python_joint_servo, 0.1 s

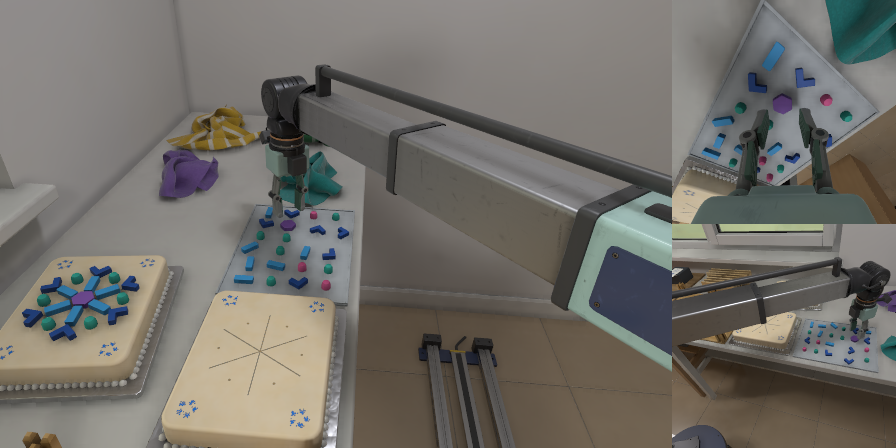R joints -3 87 221 221 0 -87 -2, 948 40 59, 0 0 -100, 8 -100 0, 39. Torso joints 698. Base. Camera 208 379 538, 72 -44 -54, -51 -86 3
arm.servo_j([-0.045, 1.514, 0.221, 0.221, 0.001, -1.517, -0.040])
arm.gripper.move(0.039)
torso.move(0.698)
base.move(0.000, 0.000, 0.000)

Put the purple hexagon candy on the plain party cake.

arm.servo_j([-0.043, 1.512, 0.221, 0.221, 0.003, -1.513, -0.041])
